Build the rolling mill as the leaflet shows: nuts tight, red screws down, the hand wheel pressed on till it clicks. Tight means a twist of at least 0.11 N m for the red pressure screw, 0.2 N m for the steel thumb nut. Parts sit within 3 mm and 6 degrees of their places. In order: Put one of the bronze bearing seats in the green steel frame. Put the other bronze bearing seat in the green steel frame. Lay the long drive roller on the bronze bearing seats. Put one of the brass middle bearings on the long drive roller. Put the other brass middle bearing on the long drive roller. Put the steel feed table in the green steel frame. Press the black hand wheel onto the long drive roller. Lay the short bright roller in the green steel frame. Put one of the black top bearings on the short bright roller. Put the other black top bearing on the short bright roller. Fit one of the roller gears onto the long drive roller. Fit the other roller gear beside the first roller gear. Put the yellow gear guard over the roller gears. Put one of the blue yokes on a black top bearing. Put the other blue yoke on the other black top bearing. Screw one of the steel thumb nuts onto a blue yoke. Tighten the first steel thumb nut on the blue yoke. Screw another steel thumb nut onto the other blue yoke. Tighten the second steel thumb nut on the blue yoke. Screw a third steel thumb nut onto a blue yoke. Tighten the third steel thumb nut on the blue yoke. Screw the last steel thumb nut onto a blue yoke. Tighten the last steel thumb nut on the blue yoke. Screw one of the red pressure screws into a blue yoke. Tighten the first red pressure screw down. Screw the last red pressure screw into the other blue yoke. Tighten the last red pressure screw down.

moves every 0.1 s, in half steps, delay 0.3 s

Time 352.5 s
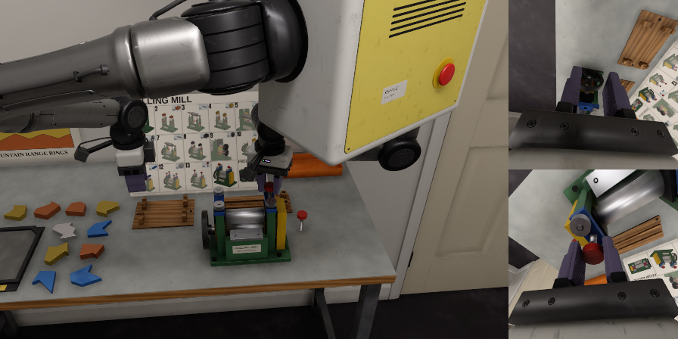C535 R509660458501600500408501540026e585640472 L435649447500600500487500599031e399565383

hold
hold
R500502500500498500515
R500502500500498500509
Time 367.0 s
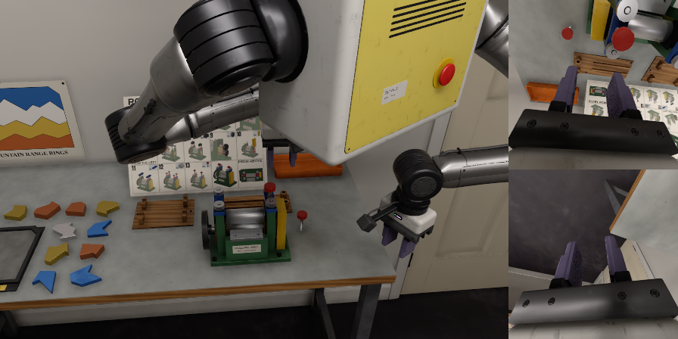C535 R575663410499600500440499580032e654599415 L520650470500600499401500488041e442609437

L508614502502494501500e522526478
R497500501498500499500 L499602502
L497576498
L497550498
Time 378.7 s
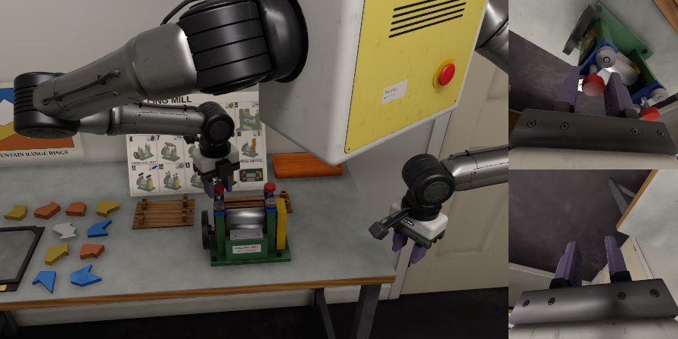C535 R578663408500600499437501578032e657598419 L478660455500600500581500559035e411585419

L500500500500398500500
L500500500500398500500
L500500500500398500500
L500500500502398501500
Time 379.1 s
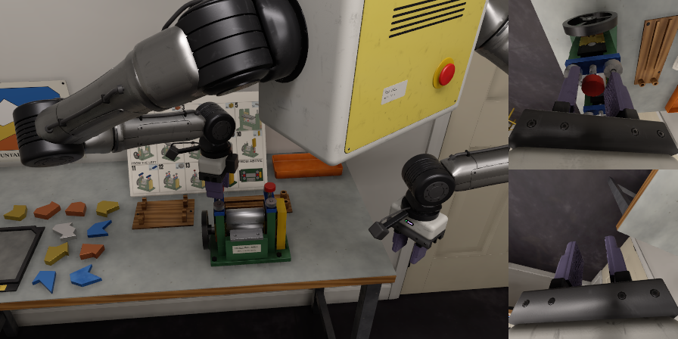C535 R578663408500600499437501578032e657598419 L478660455499600500516500599035e413594411

L500502500502398501500
L500502500500398500500
L500500500500398500500
L502500501500398500500e521530475
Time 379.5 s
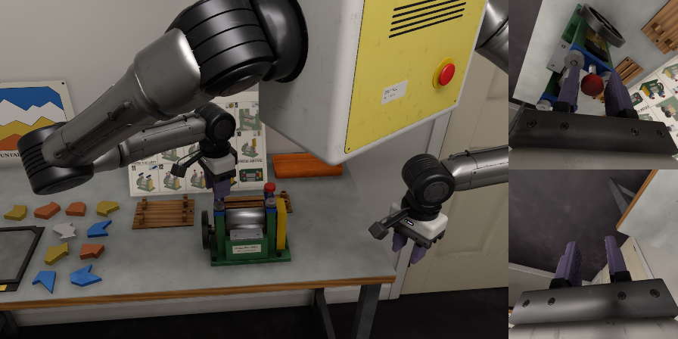C535 R578663408500600499437501578032e657598419 L478660455499600500441500581035e417602404

L502500501500398500500
L499500502502398501500
L501500498502398501500
L501500498500398500500
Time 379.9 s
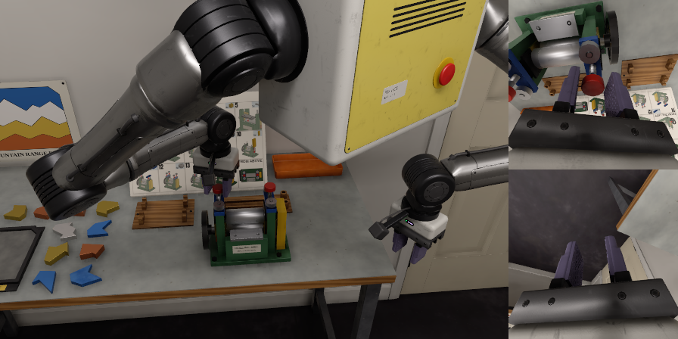C535 R578663408500600499437501578032e657598419 L478660455500600499403500525035e422610397

L500500500500398500500e533532475
L500502500502398501500
L500500500502398501500
L500500500500398500500
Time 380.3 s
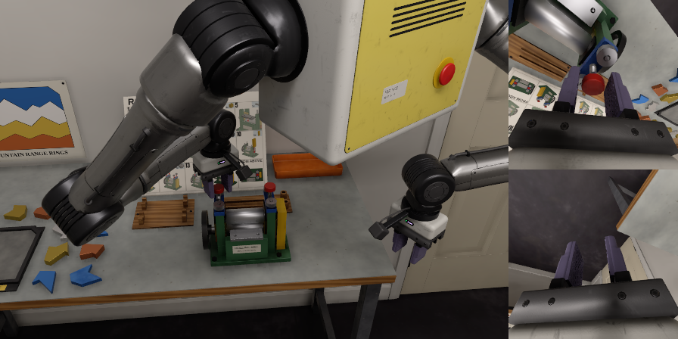C535 R578663408500600499437501578032e657598419 L478660455500600499419499441035e429618391

L500500500500398500500e550534478
L500502500500398500500
L500500500502398501500
L502500501502422501500
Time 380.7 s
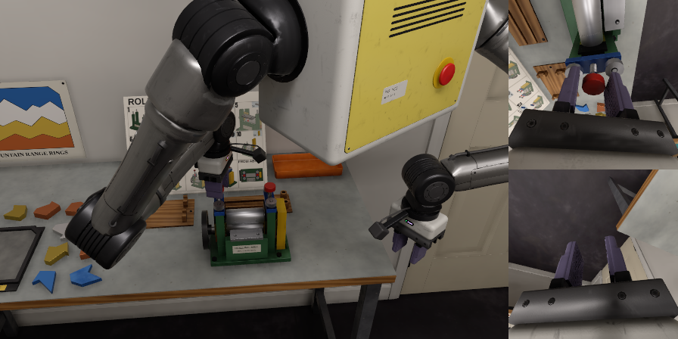C535 R578663408500600499437501578032e657598419 L478660455500600500485500401035e438625385

L502500501500464500500e519510495
hold
hold
hold
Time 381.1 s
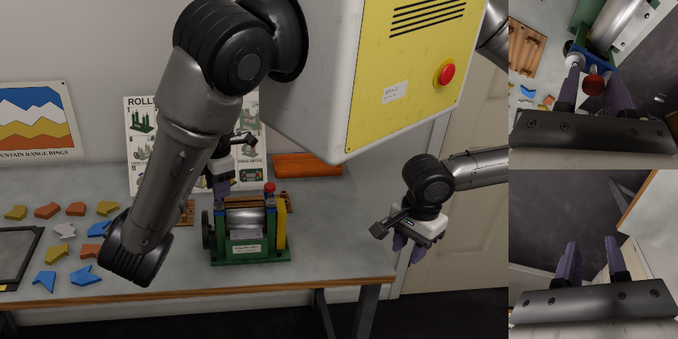C535 R578663408500600499437501578032e657598419 L479660455500600500547500412035e451632381

L500500500
L498500499500500500465
hold
hold
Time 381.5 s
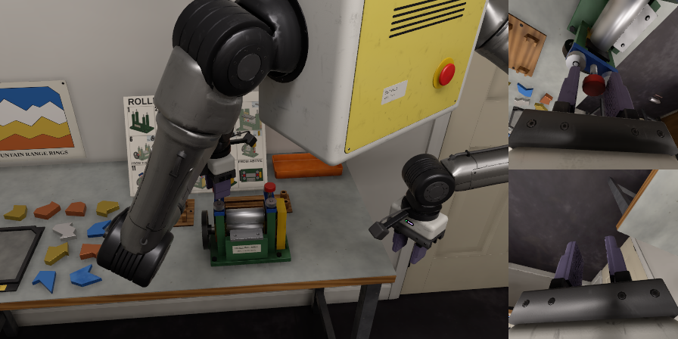C535 R578663408500600499437501578032e657598419 L479660455500600500548500412035e450632381

hold
hold
hold
L501500503502506501500
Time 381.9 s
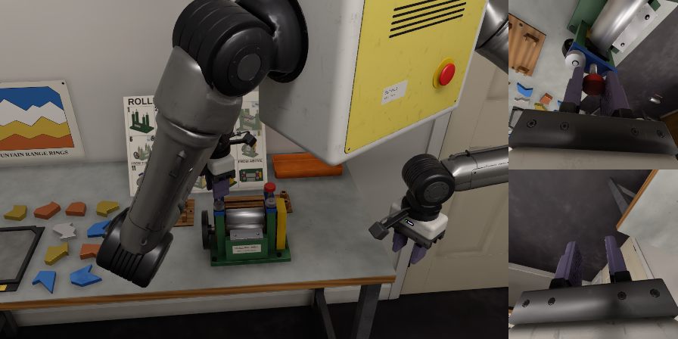C535 R578663408500600499437501578032e657598419 L478660455500600500548500412027e450632381

L501500503502544501500
L501500503500584500500
L501500503500600500500
L501500503500604500500e439462525
L502500501500604500500
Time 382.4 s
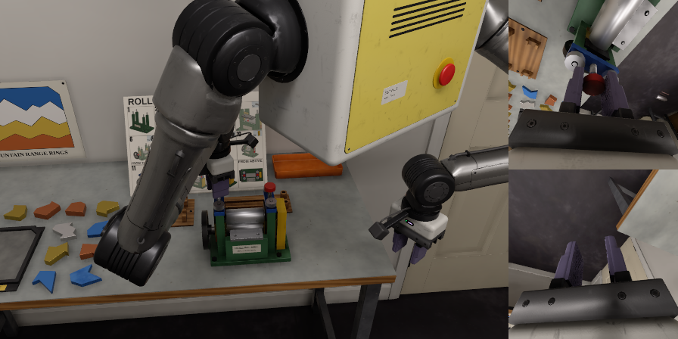C535 R578663408500600499437501578032e657598419 L478660455500600500543500409026e448631382

L500500500500604500500
L500500500500604500500
L500500500500602500500
L500500500500602500500e459462531
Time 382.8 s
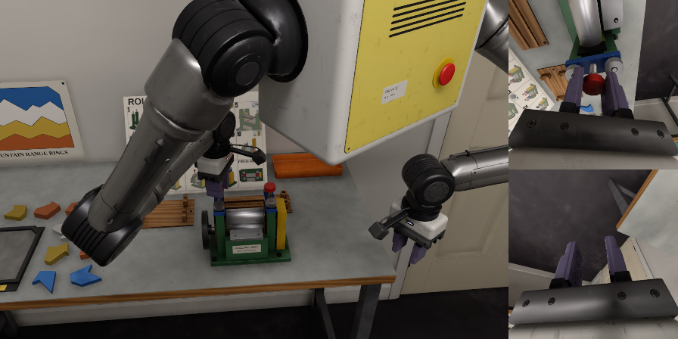C535 R578663408500600499437501578032e657598419 L478660455500600500469500405026e436623387

L500500500499602502500
L500500500499602502500
L498500499500602500500
L498500499500602500500
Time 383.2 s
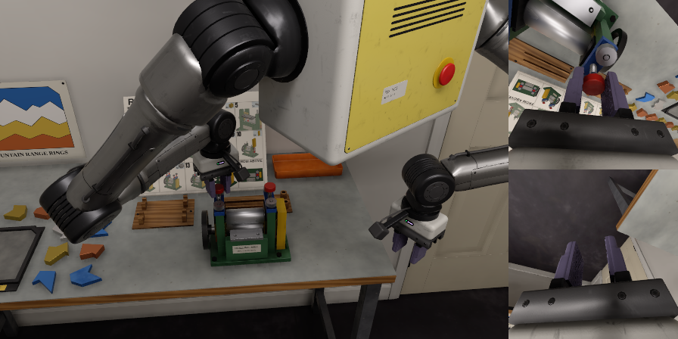C535 R578663408500600499437500578032e657598419 L478660455500600500411500455026e426616393

L498500499499602502500
L498500499499604502500e476462533
L498500499499602502500
L497500501499602502500
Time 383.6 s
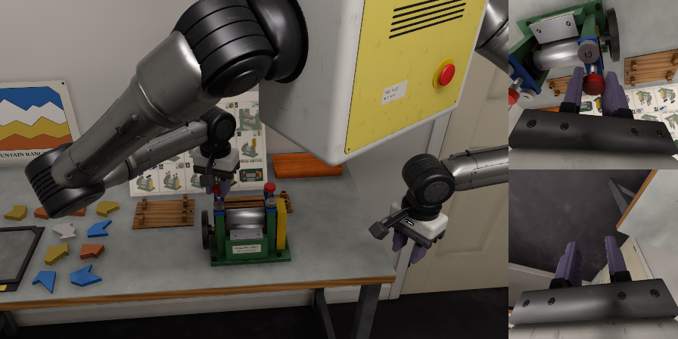C535 R578663408500600499437501578032e657598419 L479660455500600500405500531026e420608398

L497500501499602502500
L497500501500602500500
L497500501500602500500
L497500501502602501500e488458537
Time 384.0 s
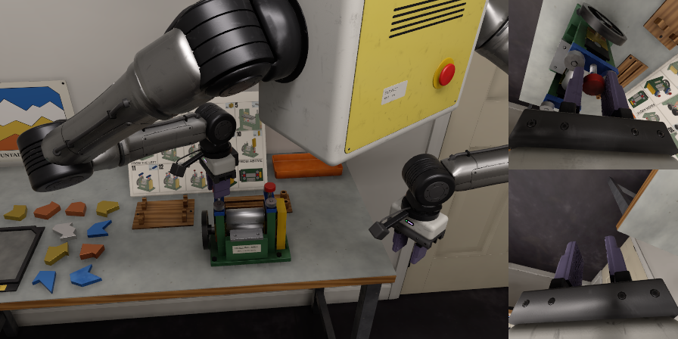C535 R578663408500600499437501578032e657598419 L479660455500600500464500593026e416600405

L496500502502604501500
L496500502499604502500
L496500502501602503500
L498500503502602501500
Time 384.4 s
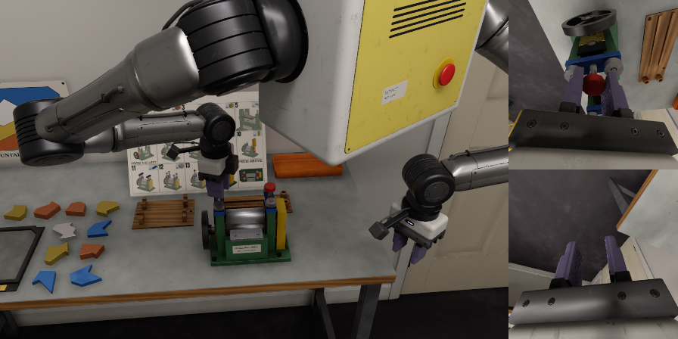C535 R578663408500600499437501578032e657598419 L479660455500600500531500595026e413592412

L498500503500602500500
L498500503500602500500
L498500503502602501500
L498500503502604501500
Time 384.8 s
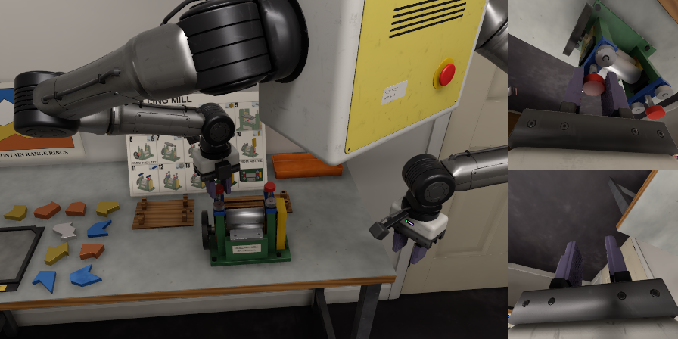C535 R578663408500600499437501578032e657598419 L479660455500600500593500536026e411584420

L501500503502604501500
L501500503502602501500
L501500503500596500500
L501500503499558502500
